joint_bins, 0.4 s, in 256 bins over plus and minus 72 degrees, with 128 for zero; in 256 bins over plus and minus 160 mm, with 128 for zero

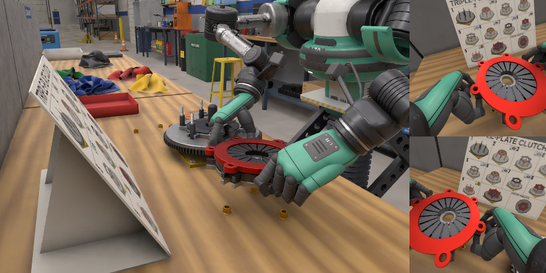R joints 98 -2 -104 85 48 -57 114, 493 232 69, -1 44 -90, 100 -1 -1, 10, tips 17 31 108, 18 67 108, 6 45 63, -10 43 56, -22 41 51. L joints 123 93 -128 101 112 -38 3, 494 392 69, -1 -45 -89, -100 0 0, 10, tips 17 -31 107, 17 -67 108, 6 -45 63, -10 -43 56, -22 -42 51. Torso joints 230. Base. Camera 796 821 342, -35 -88 -32, -93 37 -1

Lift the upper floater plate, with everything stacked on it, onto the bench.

111 129 132 123 113 127 124 0 128 128 127 128 128 128 128 128 128 128 128 128 128 128 128 122 122 120 123 139 141 117 0 129 128 127 128 128 129 128 128 128 128 128 128 128 128 128 127 128 128 128
